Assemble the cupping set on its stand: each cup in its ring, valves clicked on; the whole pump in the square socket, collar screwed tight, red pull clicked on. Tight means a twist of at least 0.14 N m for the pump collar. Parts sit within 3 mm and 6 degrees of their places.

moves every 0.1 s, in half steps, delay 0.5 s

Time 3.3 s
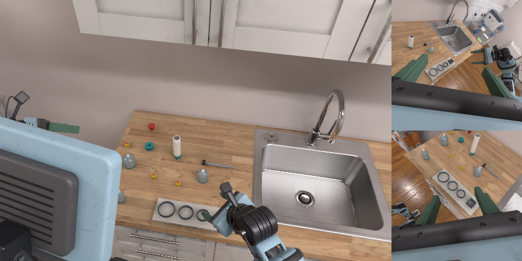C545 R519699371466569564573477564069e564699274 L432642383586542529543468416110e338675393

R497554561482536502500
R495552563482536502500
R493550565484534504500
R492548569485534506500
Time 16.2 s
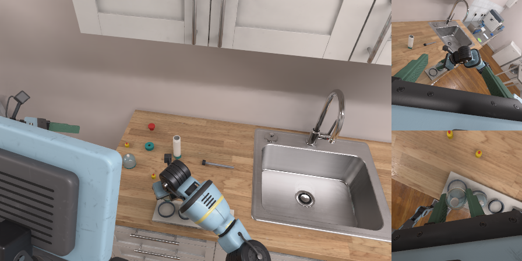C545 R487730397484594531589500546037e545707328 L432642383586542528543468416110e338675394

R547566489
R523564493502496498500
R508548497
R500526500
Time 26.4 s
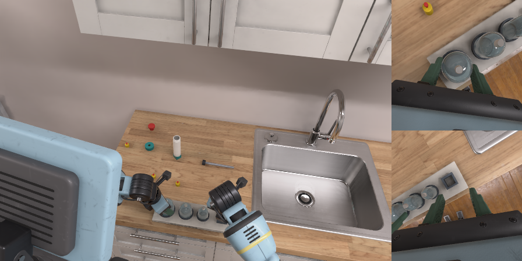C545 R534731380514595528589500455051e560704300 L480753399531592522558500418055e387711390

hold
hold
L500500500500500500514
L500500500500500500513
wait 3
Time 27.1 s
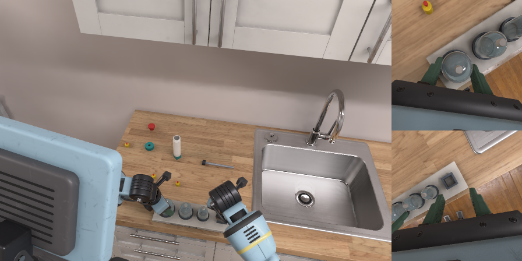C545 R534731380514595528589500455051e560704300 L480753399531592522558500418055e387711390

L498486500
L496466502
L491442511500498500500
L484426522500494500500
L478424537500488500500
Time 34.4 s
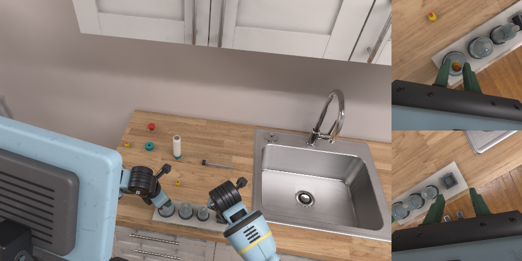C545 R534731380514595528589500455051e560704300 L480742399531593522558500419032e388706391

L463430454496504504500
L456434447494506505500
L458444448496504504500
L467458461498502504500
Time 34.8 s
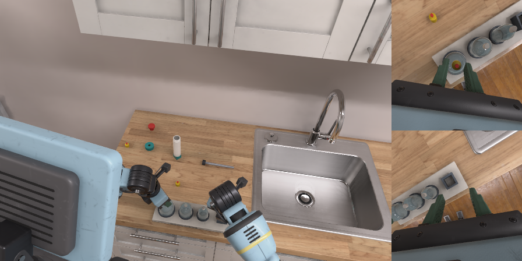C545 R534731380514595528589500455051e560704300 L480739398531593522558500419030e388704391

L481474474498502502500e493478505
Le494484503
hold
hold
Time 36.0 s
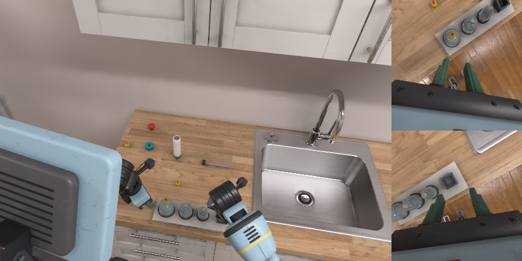C545 R534731380514595528589500455051e560704300 L468718384528594519555500416030e384694395

B552467473
B551468474
B547471477
B540476480
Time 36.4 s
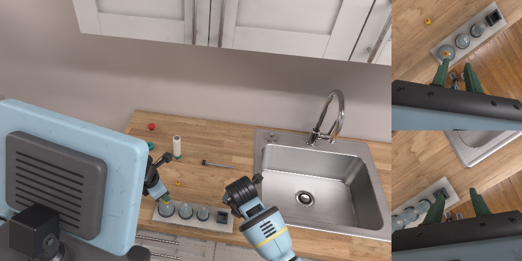C545 R549731385516595528587500451051e572704304 L484718392529594517551500414030e400694406

L496498496500500500500 B531481484
B521487489
L496498496
hold
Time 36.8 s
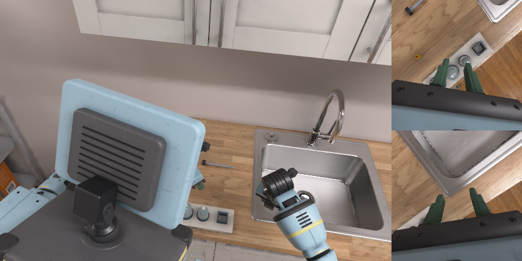C545 R578731391518595526583500444051e593704309 L513719404530594515544500410030e430693424

hold
hold
hold
hold
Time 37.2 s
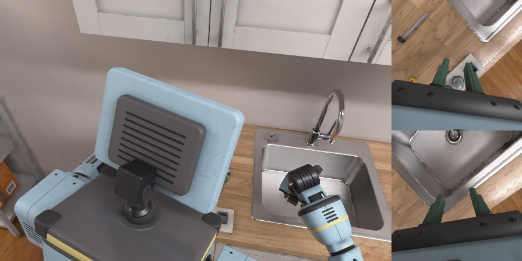C545 R596732395519595525580500440051e607704311 L532719410530594513539500408030e450693435

hold
hold
hold
hold
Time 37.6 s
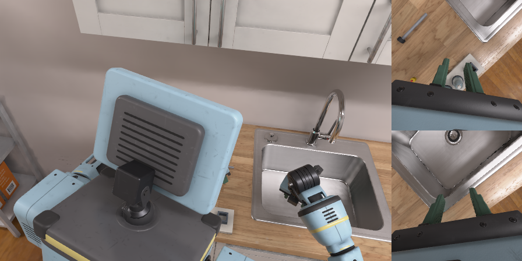C545 R595731394519595526580500440051e607704311 L531718409531594513539500408030e450693435

R481504506500496500490 L483506512500496500510
R457506513500492500500 L461510527500490500500
R432508522500488500500 L438516543500484500500
R415510528500484500500 L425520553500480500500
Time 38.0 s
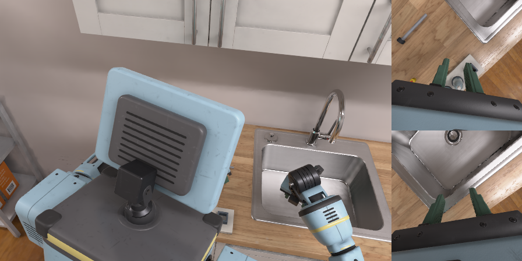C545 R595731394519595525580500440051e607704311 L531719410531594513539500408030e450693435

R407514529500480500500 L418522558498476500500e408496526
R403514529500476500500 L414522558498472500500e404490523
R401514529500474500500e479504563 L412522560500468500500e407502515
R399514532500472500500e479494563 L414524560500468502500
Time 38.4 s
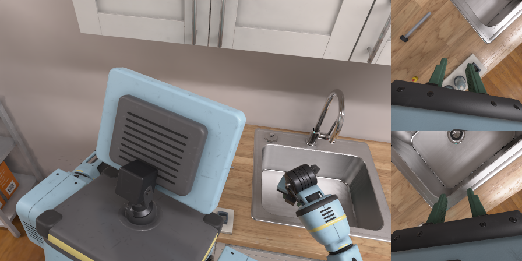C545 R591732395518595526582500442041e607705313 L528720412530594514542500409040e446695437

R401512531500472500500e473500563 L414522560500466502500
R401516529500472500500e465510566 L412524558498464500500
R401516529500470500500 L412524558498464500500
R401514531500470502500 L412524560500464502500
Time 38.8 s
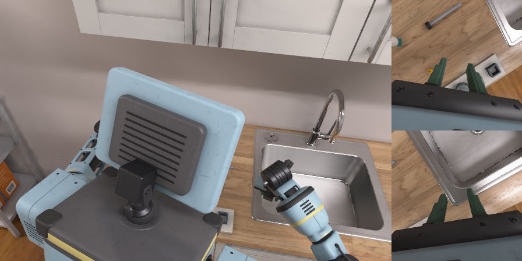C545 R569735402514595529590500457041e602710329 L508725426527594520560500420040e422696442

R403512531500470502500 L414524560500464502500
R403514529500470500500 L414524558500464500500
R401514529500472500500 L412522558500464500500
R398514528500472500500 L410522558500464500500
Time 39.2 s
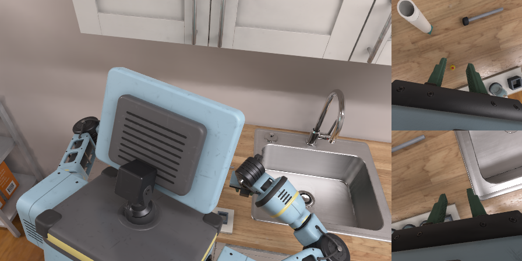C545 R550738408509595531597500475041e597710340 L491729437521594525577500436040e407698442

R401514529500474500500 L412524558498466500500
R403514529500476500500 L412524558500468500500
R406512527500478500500 L412524558500470500500e442490470
R412510526500482502500 L412522558500472500500
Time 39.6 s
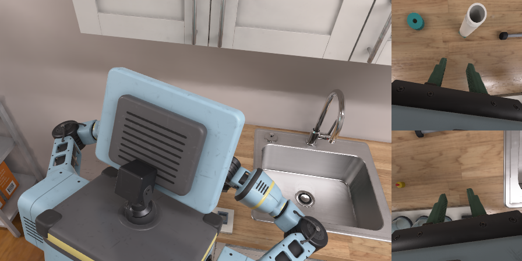C545 R526741416500595532600500500041e583713357 L470735452512595530593500462040e386700437

R432510520500488502500 L416520556500474500500
R451508514502492500500 L421522551500476502500
R475504507502494500500 L438516541500482502500
L457512529500490500500
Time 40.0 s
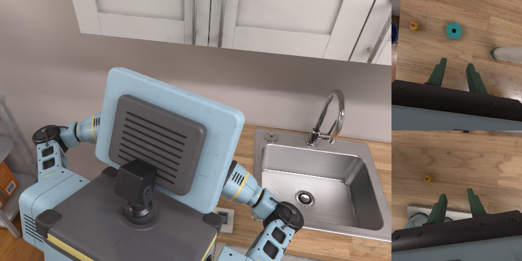C545 R504744422494595531598500519041e569714369 L451740465504595532599500487040e372699431

L478504515
hold
hold
hold
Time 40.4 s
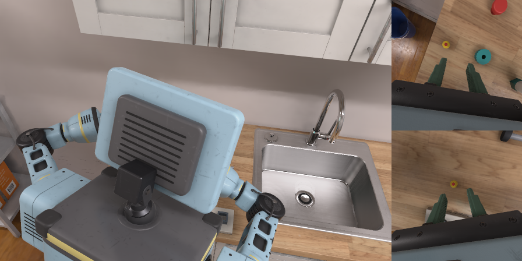C545 R491746426492595530596500527041e561713373 L435745475499595532600500504040e365698427

R499518508
R498538514
R496550517500502500500 L500502500500498500500
R496550519
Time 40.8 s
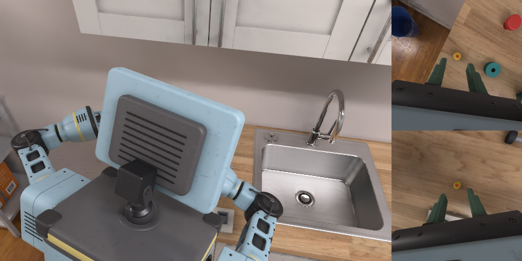C545 R490746426491595530596500528041e560714374 L429746479497595531600500509040e363698425

R496544515
R497532510
R499518506
R500506502
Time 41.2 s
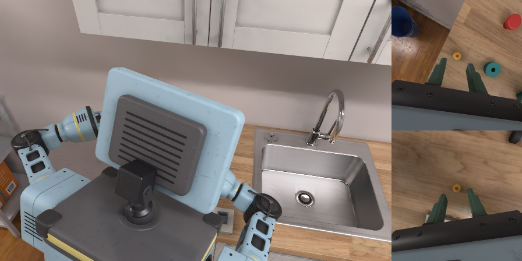C545 R490753429491595530596500528041e559716373 L429746479497595531600500509040e363698425

hold
R500500500500500500468
hold
hold
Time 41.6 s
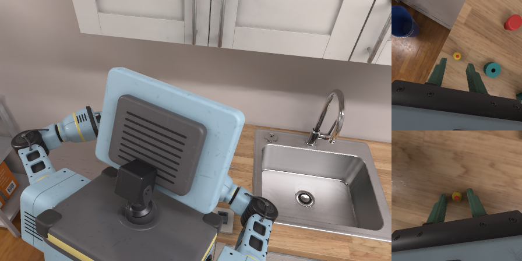C545 R489760431491595530596500527041e558719372 L429746479497595531600500509040e363698425

hold
hold
hold
R500488498
R502468496
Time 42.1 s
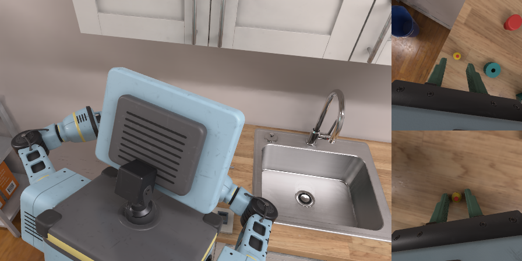C545 R489760431491595531596500527019e558719372 L429746479497595531600500509040e363698425

R504444485500504500500
R507426471498506500500
R511418454498510500500
R515422440500512500500e528458501
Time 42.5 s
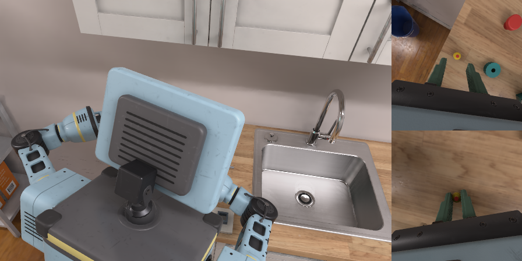C545 R489759431491595531596500527018e558719373 L429746479497595531600500509040e363698425

R518438426500514500500e542440497
R522464411498514500500e549440490
R523486403498514500500e549448484
R523496403498512500500e542464483
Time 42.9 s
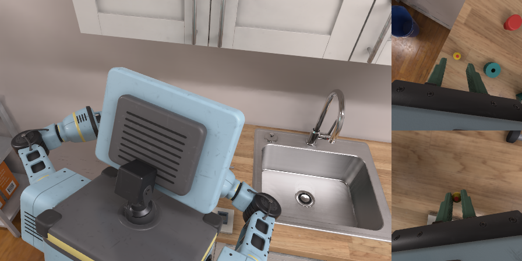C545 R490747426492595531597500524018e559715374 L429746479497595531600500509040e363698425

R521500415498508500500e532466484
R517504434498506498500e523472487
R509502459e511484493
Re504496498
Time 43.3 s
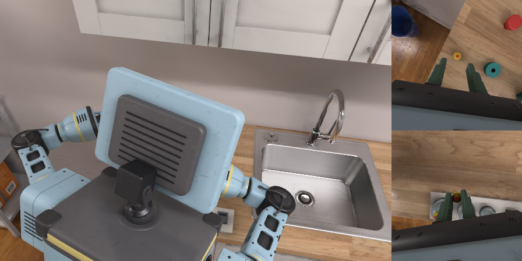C545 R495735407495595532599500513018e570701372 L429746479497595531600500509040e363698425

R500502496498500500500
hold
hold
R500506514
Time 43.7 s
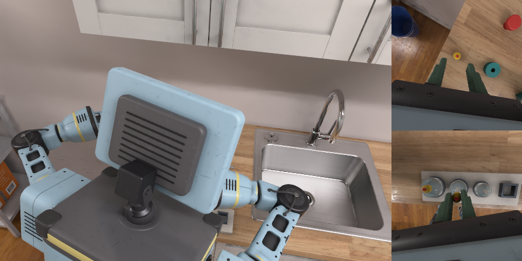C545 R498735392497595532600500508018e576696369 L429746479497595532600500509040e363698425

R499514528
R499522524
R497526512
R498526504
